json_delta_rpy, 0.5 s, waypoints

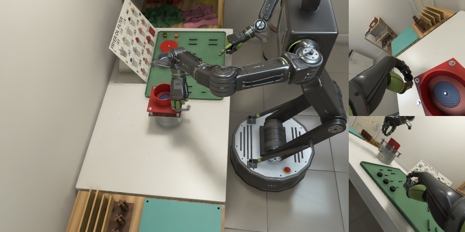R 316 -204 825, 49 29 -82, 71 41 57, 0, tips 33 78 94, 29 110 121, 6 40 64, -10 38 59, -22 38 55. L 527 242 956, -1 0 -100, 6 -100 0, 20, tips 15 -29 124, 24 -64 125, 6 -65 125, -10 -43 56, -22 -42 50. Base. Camera 331 1073 2087, 15 -56 -82, -99 -12 -9

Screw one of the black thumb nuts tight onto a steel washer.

{"right": {"position": {"x": 0.1, "y": 0.3, "z": -0.1}, "thumb": {"thumb_x": 0.6, "thumb_y": -0.2, "thumb_z": 0.1}, "index": {"index_x": 0.0, "index_y": -0.2, "index_z": 0.1}, "middle": {"middle_x": 0.0, "middle_y": -0.7, "middle_z": 0.2}, "ring": {"ring_x": 0.0, "ring_y": 0.0, "ring_z": 0.6}, "little": {"little_x": 0.2, "little_y": 0.1, "little_z": -0.1}}, "left": {"position": {"x": 0.9, "y": -0.6, "z": -3.3}, "rotation": {"roll": 0.2, "pitch": -0.2, "yaw": -0.1}, "grip": 0.05, "thumb": {"thumb_x": 1.0, "thumb_y": -13.1, "thumb_z": -4.0}, "index": {"index_x": -2.0, "index_y": 6.0, "index_z": -2.0}, "middle": {"middle_x": 0.0, "middle_y": 7.1, "middle_z": -2.1}, "ring": {"ring_x": -0.2, "ring_y": 0.6, "ring_z": -0.1}, "little": {"little_x": 0.3, "little_y": 0.0, "little_z": -0.1}}, "base": {"forward": 0.0, "left": -0.1, "turn_left": 0.0}}
